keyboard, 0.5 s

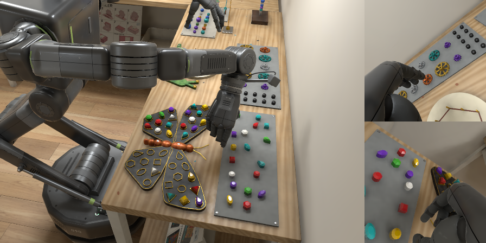R 123 632 585, 0 100 0, -37 0 -93, 10, tips 15 29 124, 15 65 126, 6 43 74, -10 40 66, -21 39 59. L 75 506 1014, 0 100 0, -98 0 20, 96, tips 15 12 123, 21 -106 124, 4 -106 125, -13 -107 122, -28 -104 102. Base. Camera 1467, 0 69 72, 100 0 0

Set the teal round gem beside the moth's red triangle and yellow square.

R> d77 f2 w82 q30
